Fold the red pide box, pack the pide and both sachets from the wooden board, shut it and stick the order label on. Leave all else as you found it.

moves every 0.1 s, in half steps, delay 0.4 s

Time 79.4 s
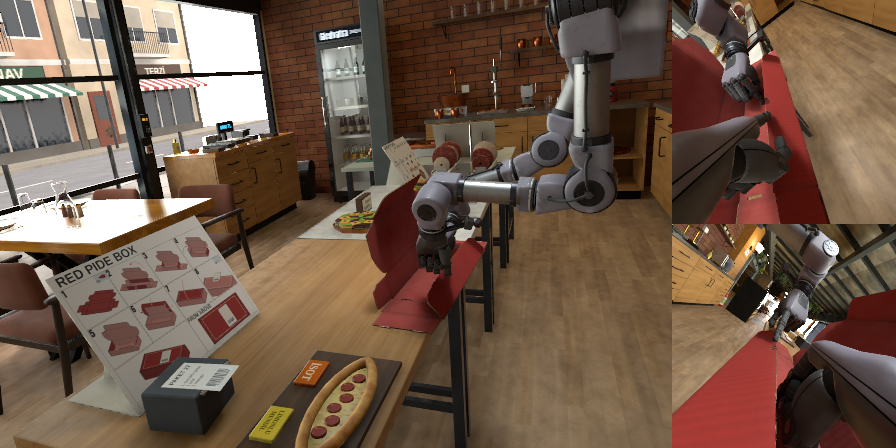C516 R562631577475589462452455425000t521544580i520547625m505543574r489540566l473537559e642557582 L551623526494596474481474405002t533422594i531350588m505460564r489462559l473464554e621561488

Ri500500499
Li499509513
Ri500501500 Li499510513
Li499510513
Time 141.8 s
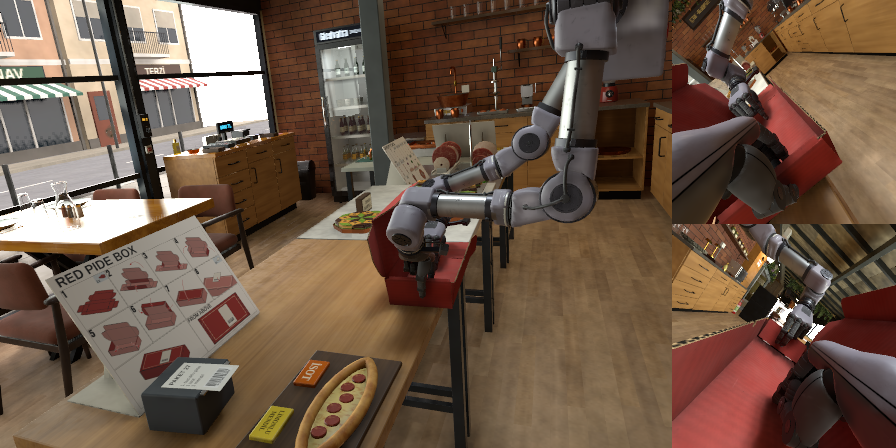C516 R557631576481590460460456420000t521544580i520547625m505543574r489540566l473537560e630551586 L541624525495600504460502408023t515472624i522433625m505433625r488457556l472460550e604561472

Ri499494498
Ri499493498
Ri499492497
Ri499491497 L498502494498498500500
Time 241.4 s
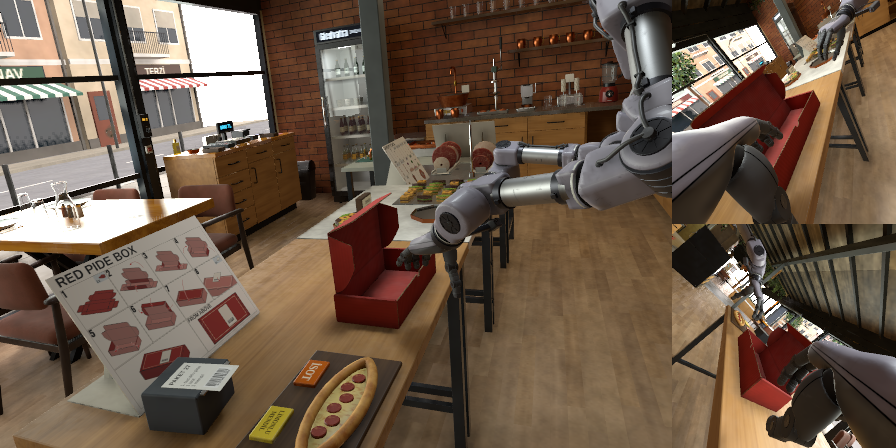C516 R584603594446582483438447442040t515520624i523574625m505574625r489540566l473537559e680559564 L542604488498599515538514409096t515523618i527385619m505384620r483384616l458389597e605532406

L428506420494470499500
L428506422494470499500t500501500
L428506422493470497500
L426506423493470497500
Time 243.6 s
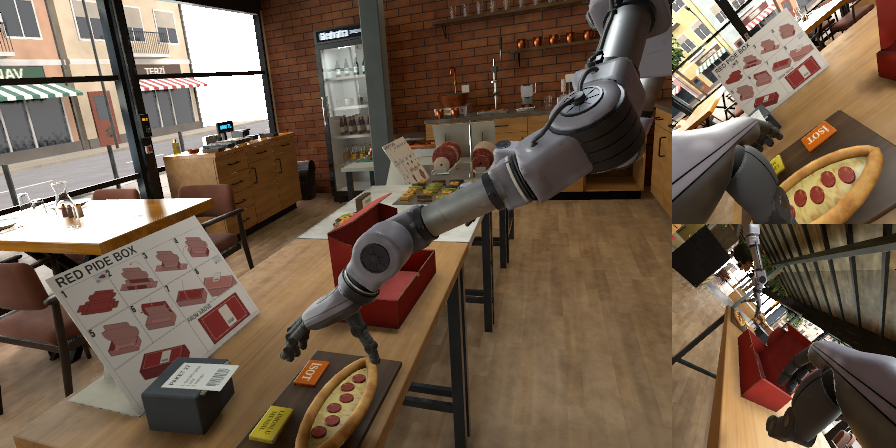C516 R584603594446582483438447442040t515520624i523574625m505574625r489540566l473537559e680559564 L489607431500600500592500460096t515522618i527385619m505384620r483384616l458389597e583522409

L500554498
L502568500
L500564500
L500554498
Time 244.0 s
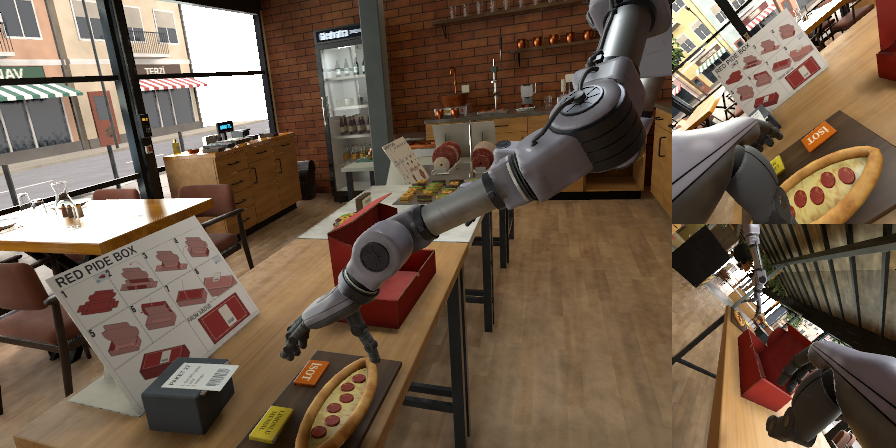C516 R584603594446582483438447442040t515520624i523574625m505574625r489540566l473537559e680559564 L489607431500600500592500460096t515522618i527385619m505384620r483384616l458389597e583522409

L500544500
L500538500
L500534498
L500520500
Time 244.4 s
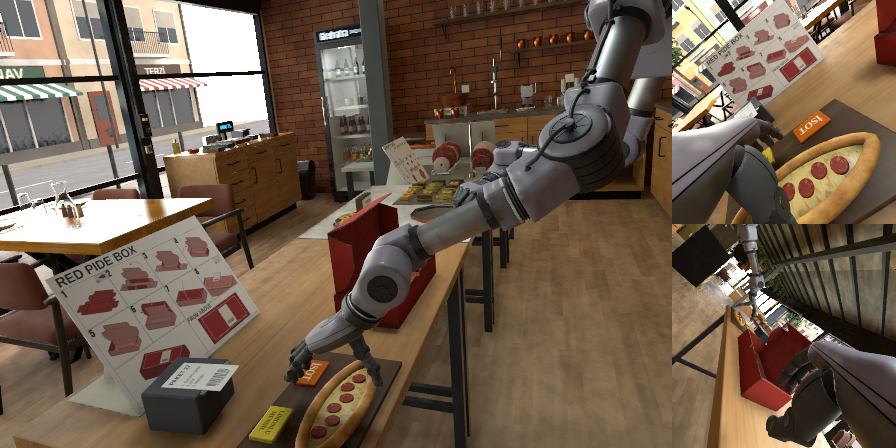C516 R584603594446582483438447442040t515520624i523574625m505574625r489540566l473537559e680559564 L489619430500600501592500460096t515522618i527385619m505384620r483384616l458389597e582531419

hold
hold
hold
Lt500499500i500502501m500502501r500502501l500501501
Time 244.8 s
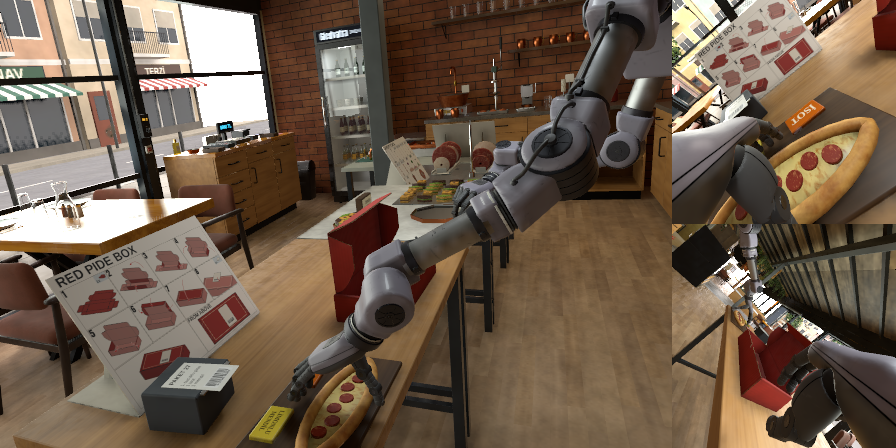C516 R584603594446582483438447442040t515520624i523574625m505574625r489540566l473537559e680559564 L489627431500600501592501460096t515522618i527385619m505384620r483384616l458389597e578535427

Lt500496502i499505503m500505503r501505503l501505504
Lt500493504i499509505m500509505r501508505l502508506
Lt500490505i499510505m500510504r501510504l502509506
Lt500494503i499511504m500511503r501511503l502509505
Lt500498501i499510502m500511501r501511501l502508504
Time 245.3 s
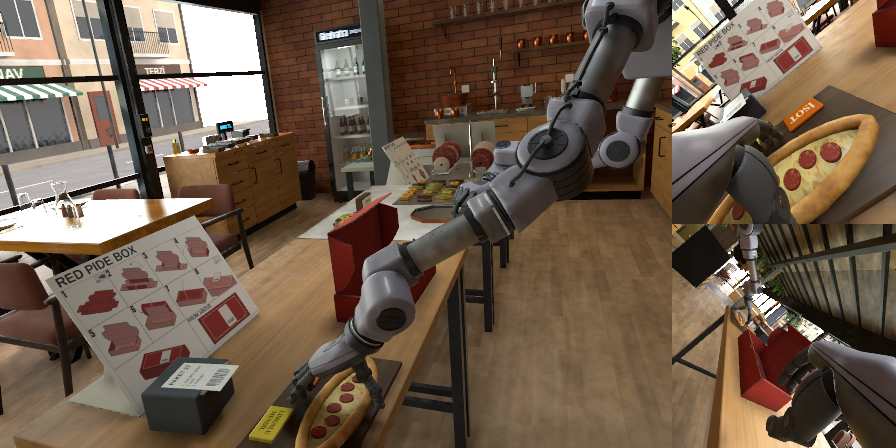C516 R584603594446582483438447442040t515520624i523574625m505574625r489540566l473537559e680559564 L489628430500600500592501460096t515522618i527385619m505384620r483385616l458389597e578535428

Lt500497501i499508501m500510501r501510500l501506503
Lt500494502i500503500m500510500r501510500
Lt500499501i500499500m500501500r500501500
Lt500492503i500502501r500501500l501504502
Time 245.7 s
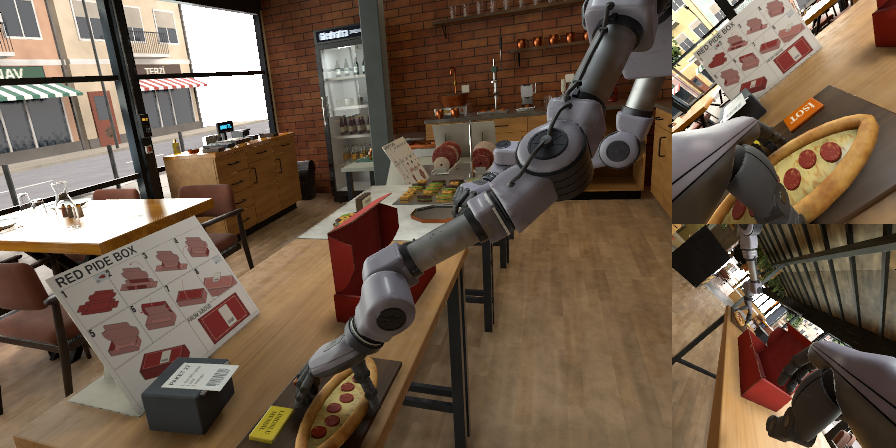C516 R584603594446582483438447442040t515520624i523574625m505574625r489540566l473537559e680559564 L489628430500600500592500460096t515513623i526397625m505396625r484396621l461399604e578535428

Lt500484504i500507501m500501500r500502500
Lt500480504i499510501m500504500
Lt500482504m500505500r500504501
L498500500t500481504i499511501m500508500l500501501
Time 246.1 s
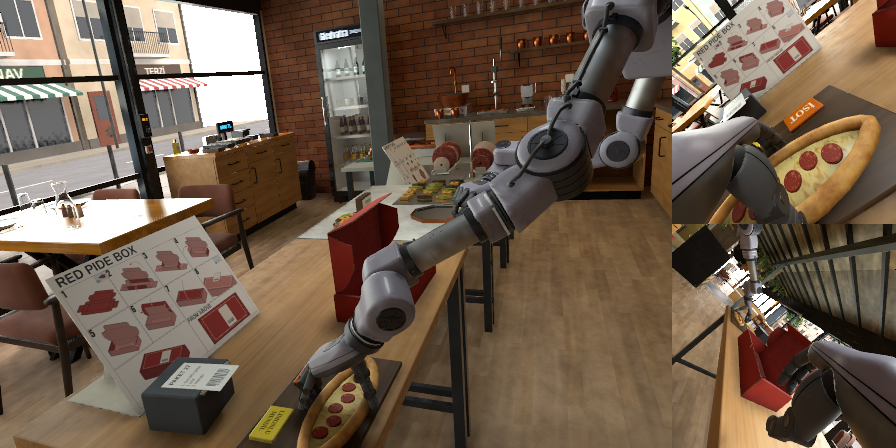C516 R584603594446582483438447442040t515520624i523574625m505574625r489540566l473537559e680559564 L489628430500600500592500460095t515514623i525403625m505404625r485404621l462405607e578535428

Lr500504501l500502501
hold
Lm500506500r500503500
L500498500
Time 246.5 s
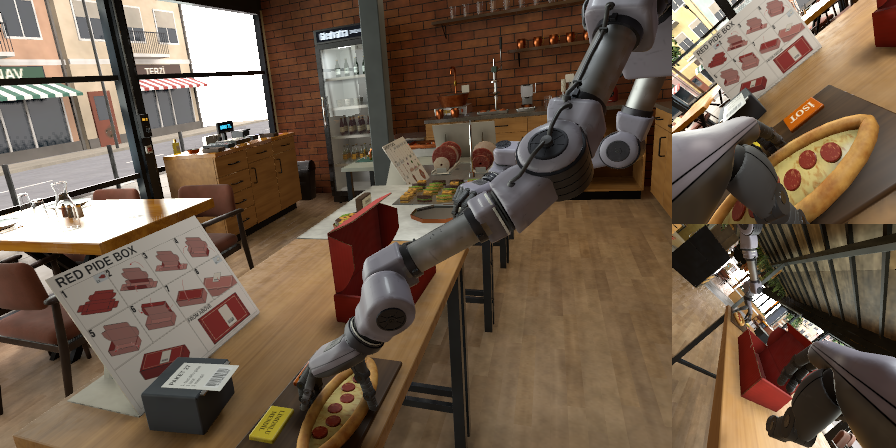C516 R584603594446582483438447442040t515520624i523574625m505574625r489540566l473537559e680559564 L489628430500600500592500460091t515510624i525404626m505404625r485404621l463409608e578535428

L500478500
L500454498
L500428498
L502414501
L517420512
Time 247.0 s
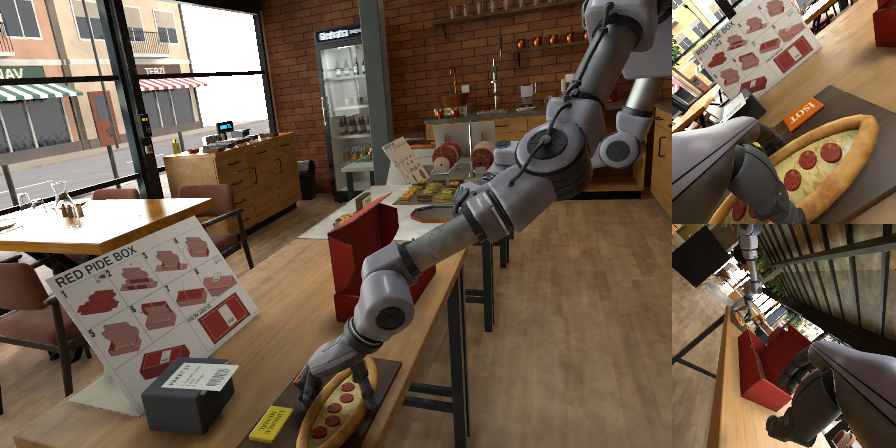C516 R584603594446582483438447442040t515520624i523574625m505574625r489540566l473537559e680559564 L489628430500600500592500460090t515510624i525405626m505404625r485404622l463411609e578535428

L534438523
L556458538502502500500
L572476551
L575486565501502498500
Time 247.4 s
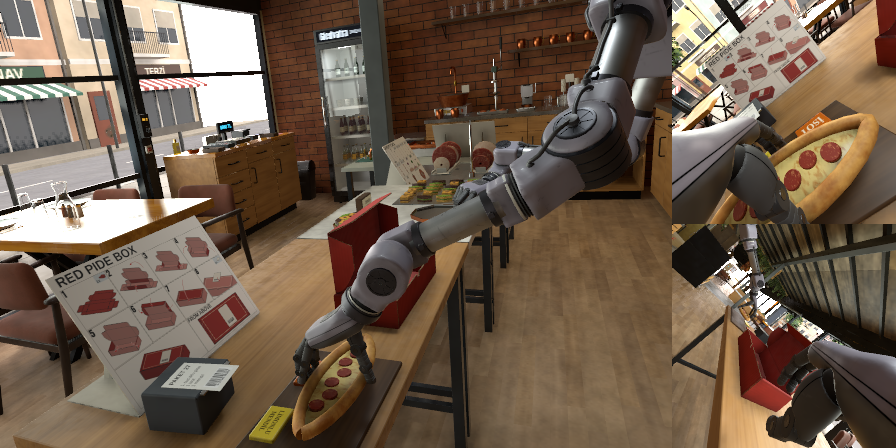C516 R584603594446582483438447442040t515520624i523574625m505574625r489540566l473537559e680559564 L489613430499600500592500460090t515510624i525405626m505404625r485404622l463411609e583529415

L569490576
L555494586
L540496591
L531498597502502500500
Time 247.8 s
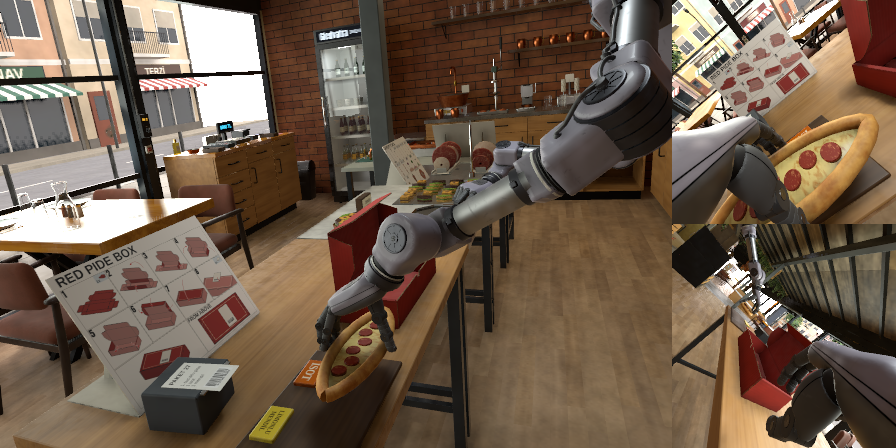C516 R584603594446582483438447442040t515520624i523574625m505574625r489540566l473537559e680559564 L501605439499600500591500459090t515510624i525405626m505404625r485404622l463411609e588517402

L527498605
L526498603
L525498607t500483504i500510501
L524498603
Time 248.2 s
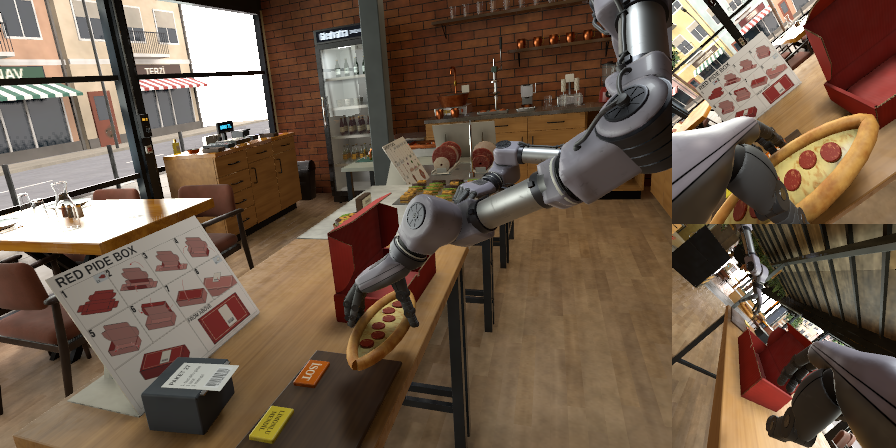C516 R584603594446582483438447442040t515520624i523574625m505574625r489540566l473537559e680559564 L512604457500600500591500459090t515510624i525405626m505404625r485404622l463411609e595522402

L524498603500502500500
L524500603
L523502606
L519502607
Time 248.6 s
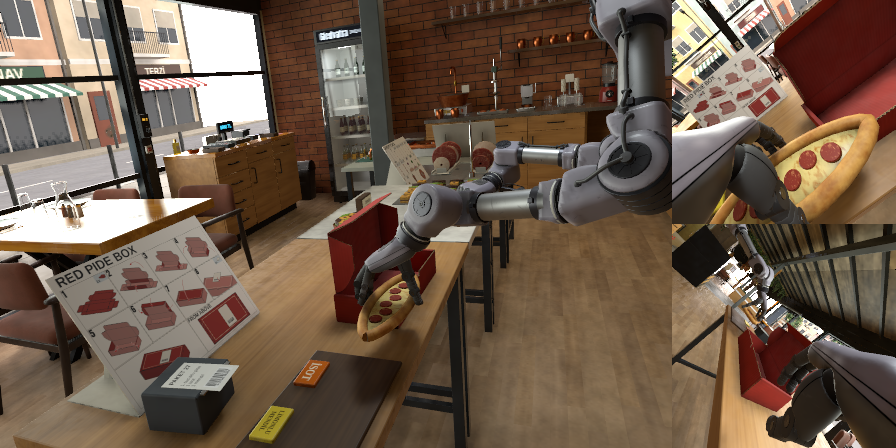C516 R584603594446582483438447442040t515520624i523574625m505574625r489540566l473537559e680559564 L517604478500600500591500458091t515510623i525405626m505404625r485404622l463411609e603541416

L515504605
L512504604
L513506606
L511506608
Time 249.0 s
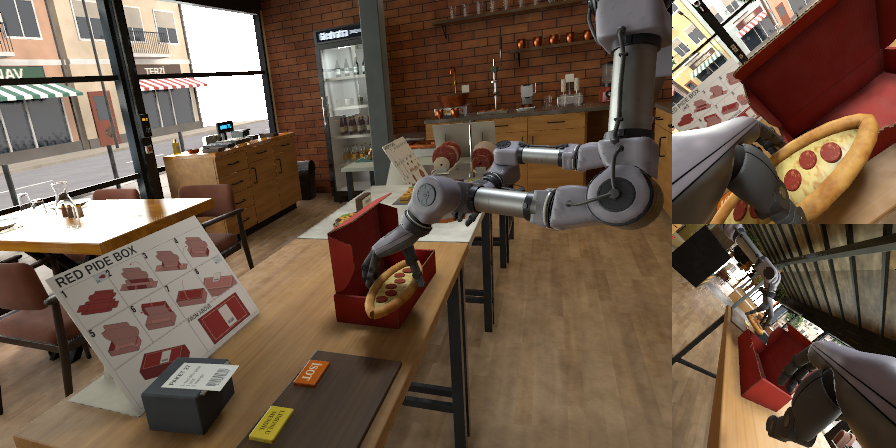C516 R584603594446582483438447442040t515520624i523574625m505574625r489540566l473537559e680559564 L522605500500600500590500457091t515510624i525405626m505404625r485404622l463411609e610555439

L511508606
L510506602
L511506598
L507502564
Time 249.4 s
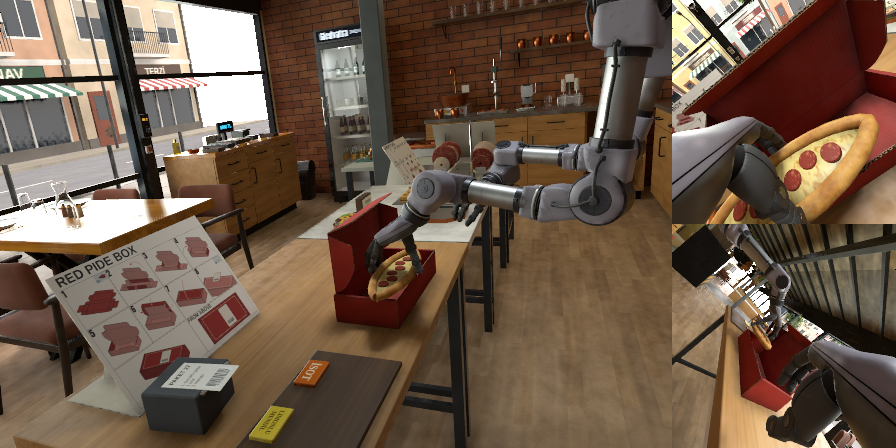C516 R584603594446582483438447442040t515520624i523574625m505574625r489540566l473537559e680559564 L525606522500600500590500457091t515510624i525405626m505404625r485404622l463411609e615561465

L502500526
hold
hold
hold
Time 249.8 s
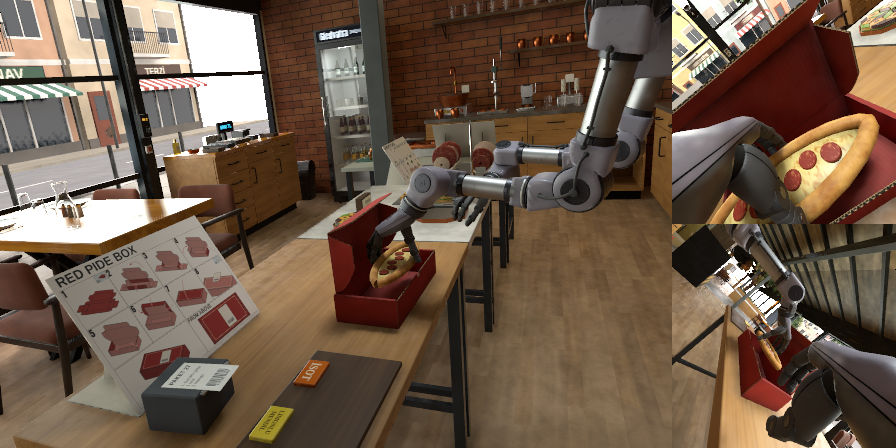C516 R584603594446582483438447442040t515520624i523574625m505574625r489540566l473537559e680559564 L527608542500600500590500457091t515510624i525405626m505404625r485404622l463411609e616559485

hold
hold
L498500499t501484504i500510501r499503501
hold
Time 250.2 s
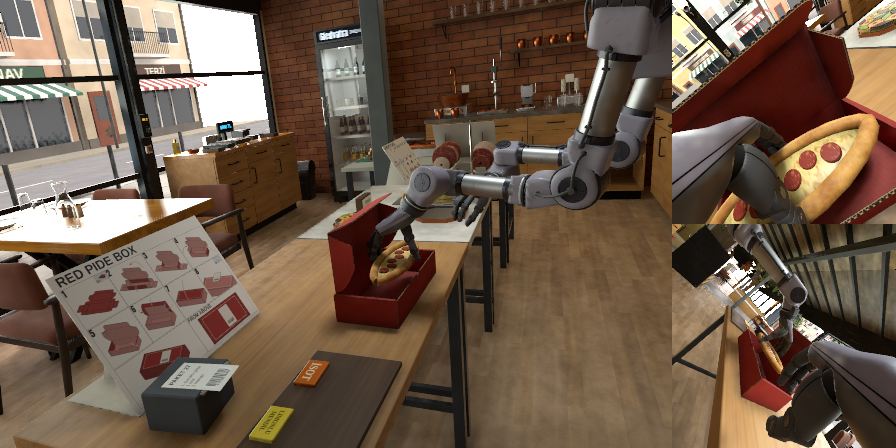C516 R584603594446582483438447442040t515520624i523574625m505574625r489540566l473537559e680559564 L527608543500600500590500457091t515510624i525405626m505404625r485404622l463411609e616559488

hold
Li500510501r499502500
hold
L492512502
L481538507
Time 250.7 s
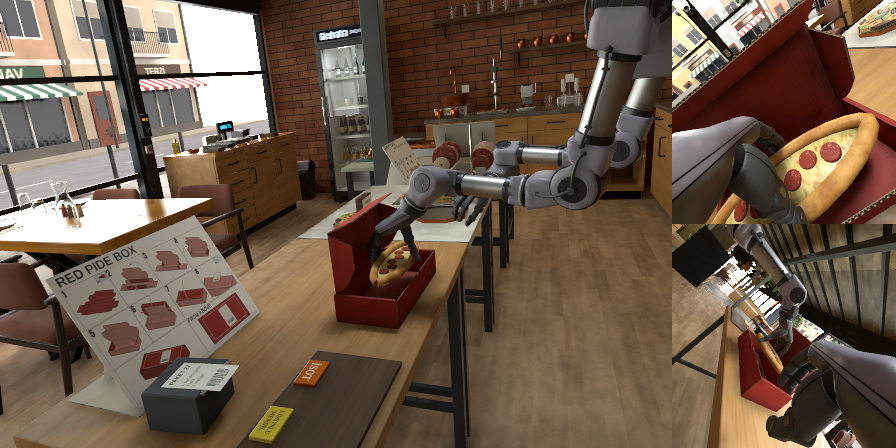C516 R584603594446582483438447442040t515520624i523574625m505574625r489540566l473537559e680559564 L527608543500600500590500457091t515511623i525405626m505404625r485404622l463411609e616559488

L477556507
L483562506
L493556504
L498558500
L500550500
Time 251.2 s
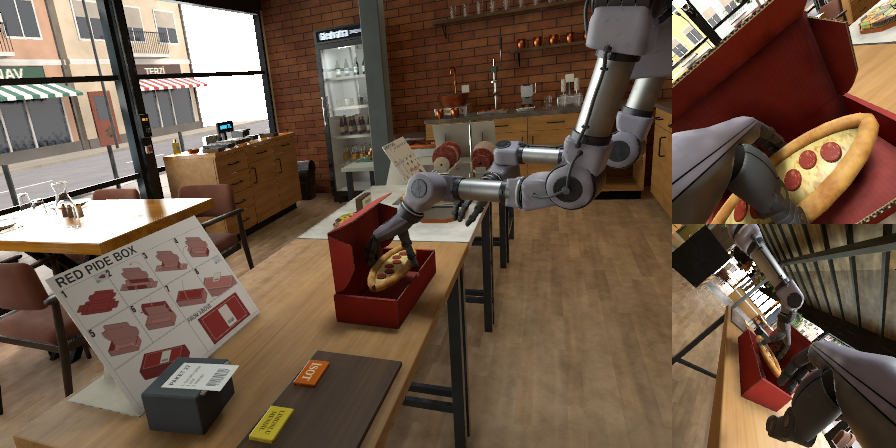C516 R584603594446582483438447442040t515520624i523574625m505574625r489540566l473537559e680559564 L524613544500600500590500457091t515510624i525405626m505404625r485404622l463411609e614558488

L500540500
L500526500t499484504i500510501r499502500
L500510500
Li500510501r499503500
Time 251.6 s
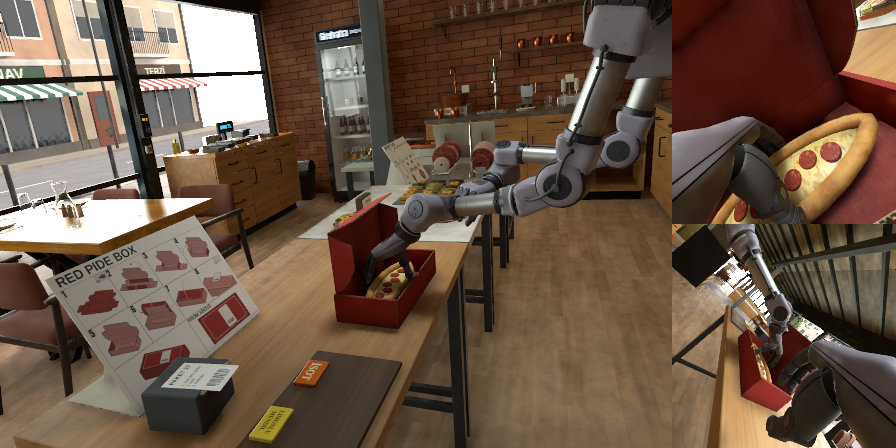C516 R584603594446582483438447442040t515520624i523574625m505574625r489540566l473537559e680559564 L523625545500600500590500457091t515510624i525405626m505404625r485404622l463411609e610557490

hold
hold
L500502500t500492502i500505500m500503500r500501500
Lt500501500i500500501m500501500r500500501
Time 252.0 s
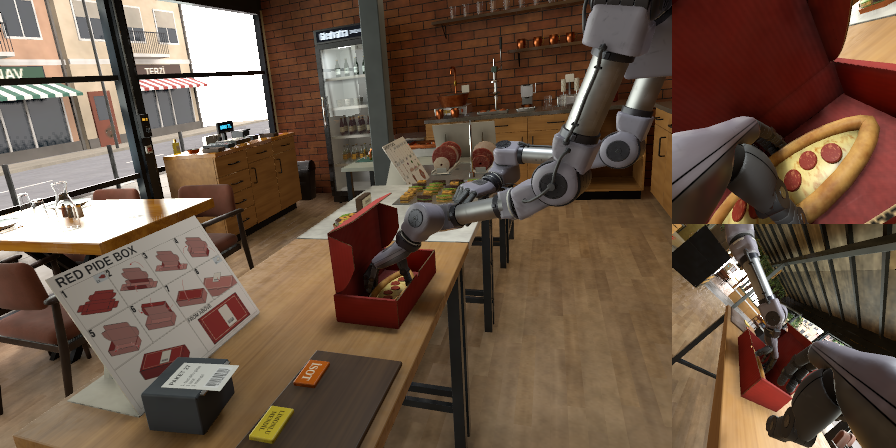C516 R584603594446582483438447442040t515520624i523574625m505574625r489540566l473537559e680558564 L523630545500600500590500457091t515511623i525405626m505405625r485404622l463411609e608557490

Li500499500m500499500r500499500l500499500
Li500499500m500499500r500499500
Lt500499500i500499500m500499500r500499500l500499499
Lt501500500i500499500m500499500r500498500l500498499
Lt500504498i500496500m500494500r500495500l499494498
Lt500508496i501490497m500487498r499489499l498490496
Lt500505497m500489498l498492497
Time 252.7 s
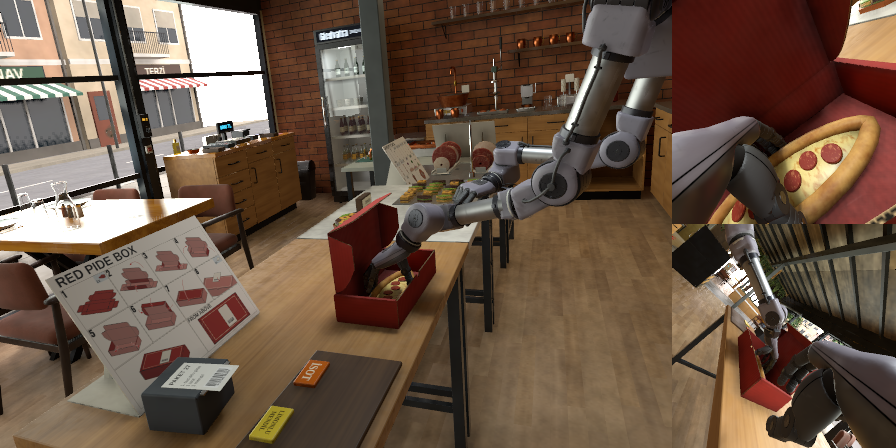C516 R583603594446582483438447442040t515520624i523574625m505574625r489540566l473537559e680559564 L523630545500600500590500457095t515513623i525403626m505403625r485403622l463410609e608557490

Lt500501499m500494499l498489494
Lt500498501m500499500r500498499
Lt500497501
Lt500497501
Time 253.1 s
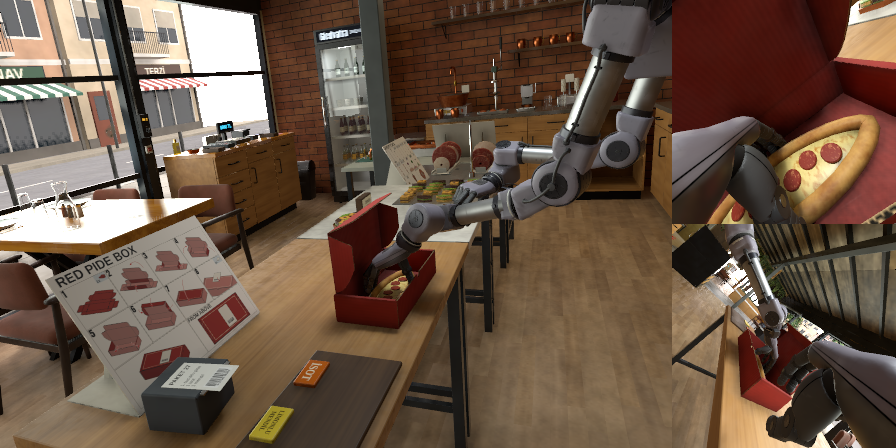C516 R584603594446582483438447442040t515520624i523574625m505574625r489540566l473537559e680559564 L523630545500600500590500457096t515517621i526398625m505397625r484397622l462407608e608557490

Lt500498501
Ll500498499
hold
Ll499498498
L500498500l499497498
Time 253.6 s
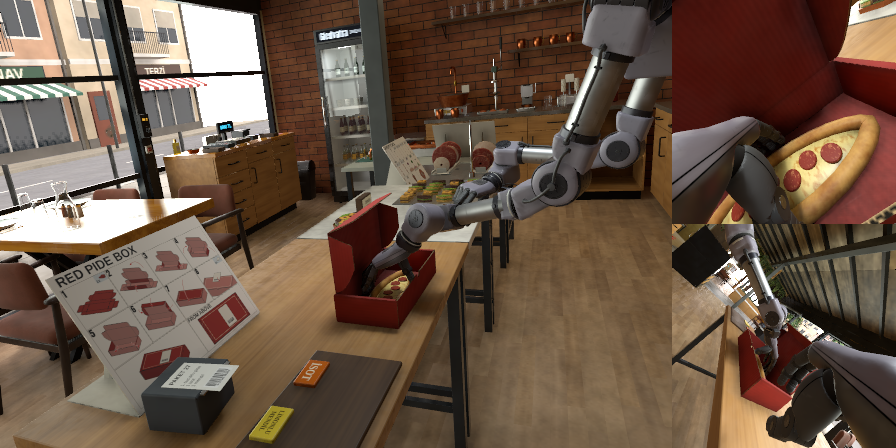C516 R584603594446582483438447442040t515520624i523574625m505574625r489540566l473537559e680559564 L523630545500600500590500457096t515515621i526392623m505391624r484391620l461399604e608557490

L500486500l499497498
L500466500l499498499
L502446500l499498498
L504430499
L511424487l499498498
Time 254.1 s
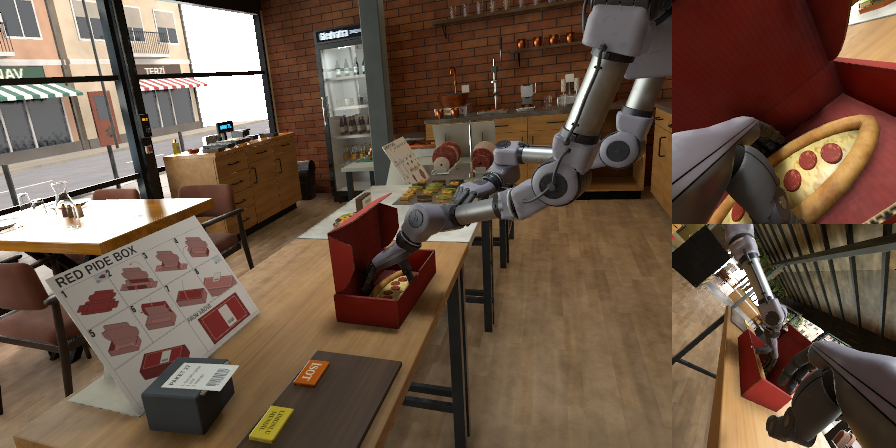C516 R584603594446582483438447442040t515520624i523574625m505574625r489540566l473537559e680559564 L523630545500600500590500457096t515515622i526392623m505391624r484391620l460399604e608557490

L523430466l500498499
L536446442
L542458424
L527468415l500498499
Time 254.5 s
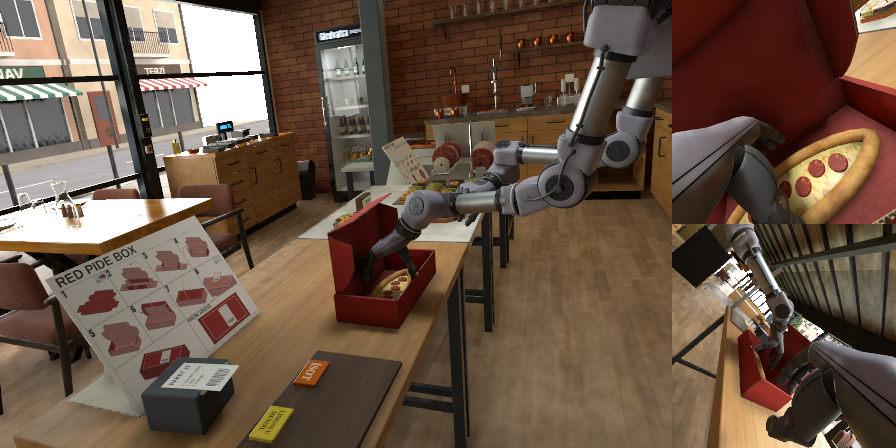C516 R584603594446582483438447442040t515520624i523574625m505574625r489540566l473537559e680559564 L523620545500600500590500457096t515515622i526392623m505391624r484391620l460398603e611558489

L501480409
L478490407498498500500
L467496403
L463498402500498500500
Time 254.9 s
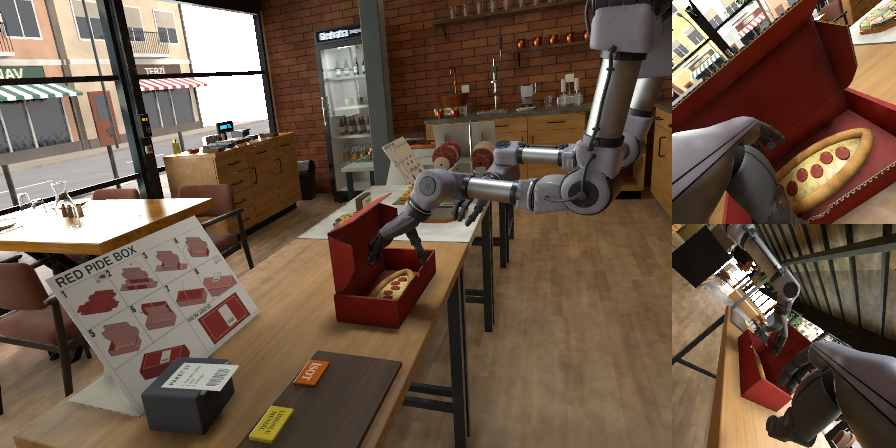C516 R584603594446582483438447442040t515520624i523574625m505574625r489540566l473537559e680559564 L529607534500600501590501457096t515515622i526392623m505391624r484391620l460396602e620560480

L460500399
L459500403500498500500
L459500405500496498500
L454502400500494498500
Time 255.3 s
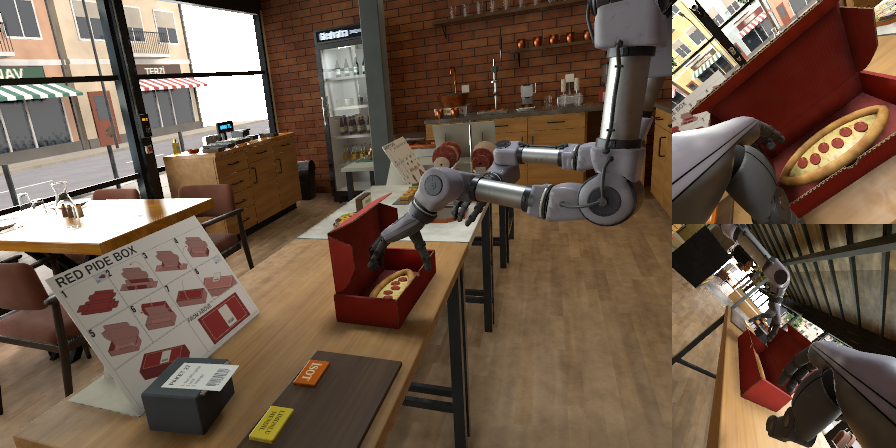C516 R584603594446582483438447442040t515520624i523574625m505574625r489540566l473537559e680559564 L527604516499600500591501458096t515515622i526392623m505391624r484391620l460395602e618561461

L449502395500494500500
L444504392500492502500
L441504391500490500500
L442506392500490500500
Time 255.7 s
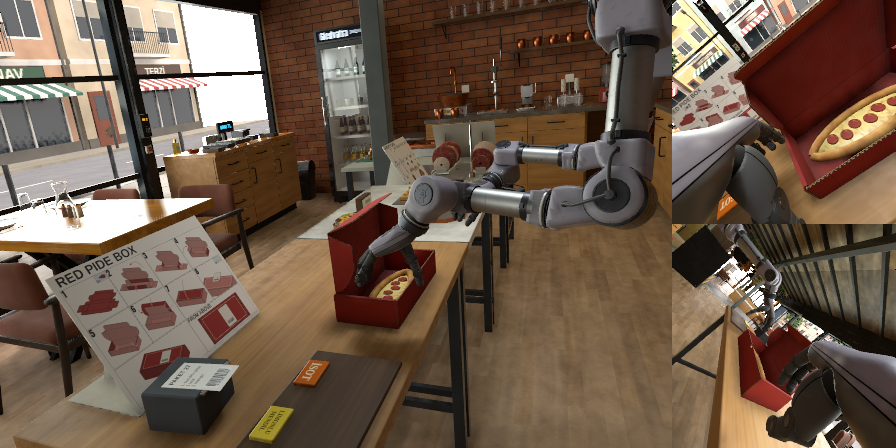C516 R584603594446582483438447442040t515520624i523574625m505574625r489540566l473537559e680559564 L519604495500600500591500460096t515515622i526392623m505391624r484391620l460395602e608554438

L439506391500490500500
L441506391500490500500
L439504391499490502500
L442506392499490502500
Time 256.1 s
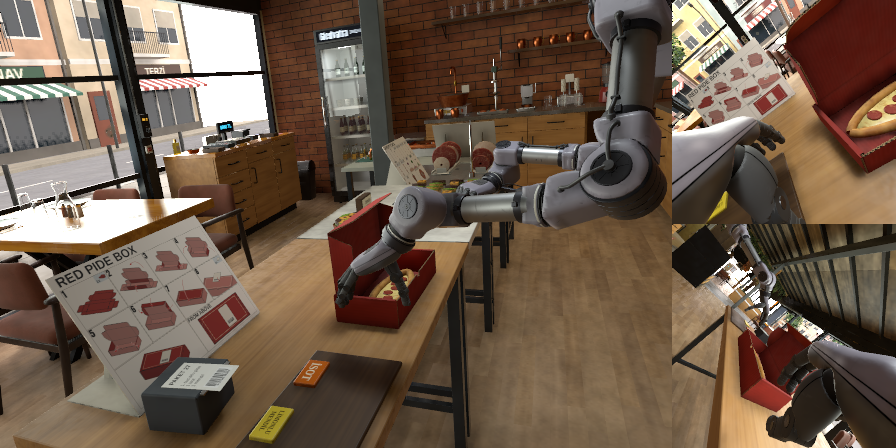C516 R584603594446582483438447442040t515520624i523574625m505574625r489540566l473537559e680559564 L508605473500600500593500465096t515515622i526392623m505391624r484391620l460395602e598542420

L441506391500490500500
L453504413500492500500
L473500455
hold
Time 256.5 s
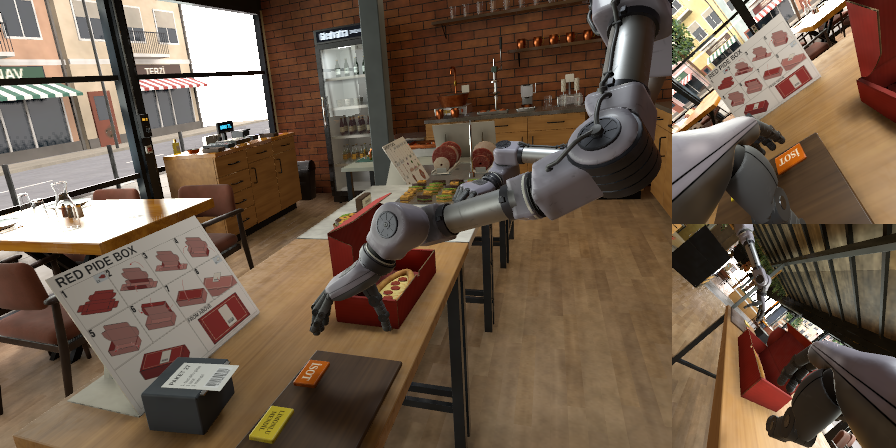C516 R583603594446582483438447442040t515520624i523574625m505574625r489540566l473537559e680559564 L496606451500600500596500471096t515515622i526392623m505391624r484391620l460395602e590531412

hold
hold
hold
B501500499
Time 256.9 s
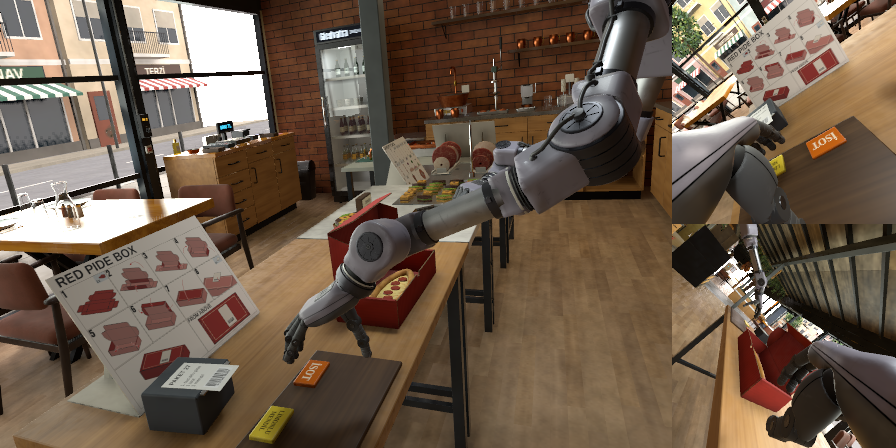C516 R583603594446582483438447443040t515520624i523574625m505574625r489540566l473537559e680559564 L486607434500600501597500476096t515515622i526392623m505391624r484391620l460395602e584527413

B503502489
B506506473
B509509459
B510509457
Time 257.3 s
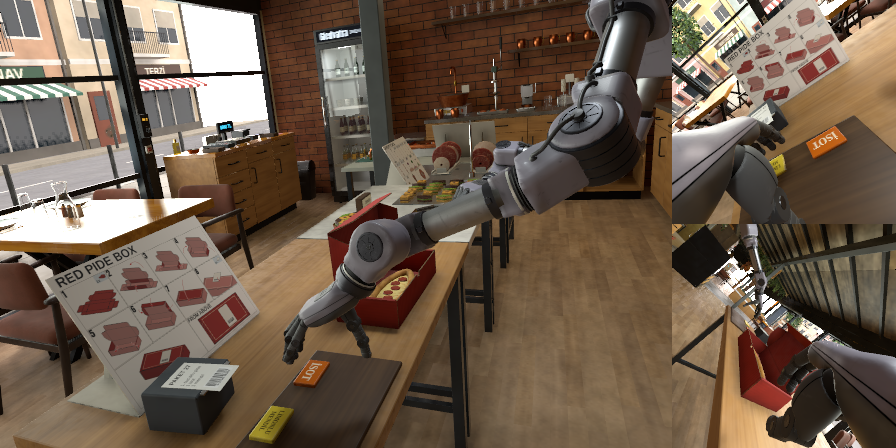C516 R584603594446582483438447442040t515520624i523574625m505574625r489540566l473537559e680559564 L486607434500600500597500476096t515515622i526392623m505391624r484391620l460395602e584527413

B507507468
B503503486
hold
hold
